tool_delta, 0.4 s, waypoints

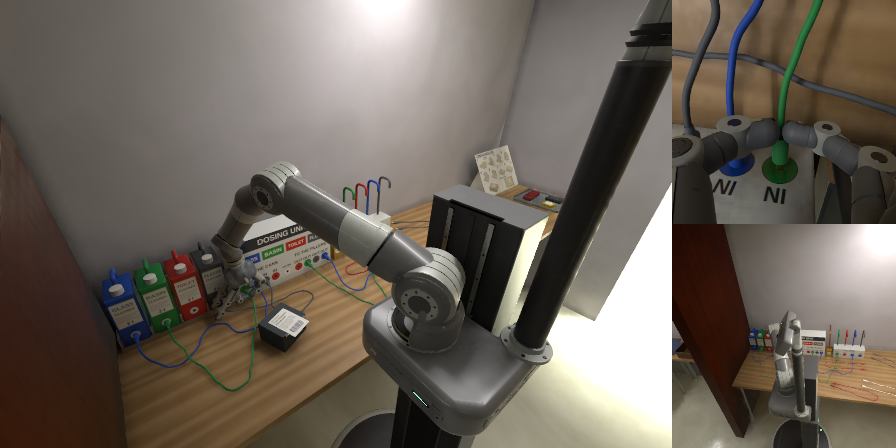R -343 796 877, 7 99 12, -80 13 -59, 1, tips 0 -16 159, 30 126 155, 0 9 161, -30 126 155. Base. Camera 841, -1 48 88, 100 1 0

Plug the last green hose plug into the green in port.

R496500500500499499499t500504497i500500500m500493496r500500500 B500500500
